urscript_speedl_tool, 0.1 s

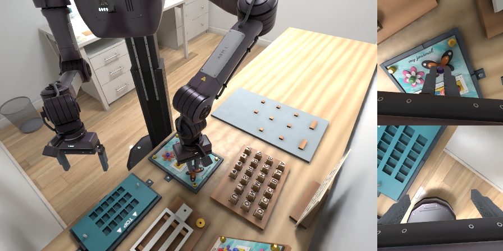R -348 536 357, -6 98 -17, -100 -6 0, 110. L -16 603 388, 0 100 0, -93 0 -36, 13. Base. Camera 646, -4 72 69, 100 5 0

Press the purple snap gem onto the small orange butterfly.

speedl(in_tool([0.000, 0.000, 0.000, 0.00, 0.00, 0.00]), a=5) # right
rq_move(0) # right
speedl(in_tool([0.001, 0.000, 0.022, 0.00, 0.00, 0.00]), a=5) # left
rq_move(255) # left
set_base([0.000, 0.000, 0.00])
